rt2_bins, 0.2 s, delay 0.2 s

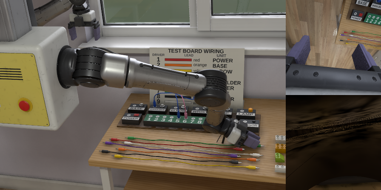R 383 -699 22, 3 -88 -47, 100 3 0, 19. L 506 -7 399, 0 0 -100, 0 -100 0, 94. Base. Camera -1072 -758 974, 85 28 -45, 27 -96 -9

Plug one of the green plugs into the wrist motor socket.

0 128 128 128 128 128 128 255 128 128 128 128 128 128 0 128 128 128
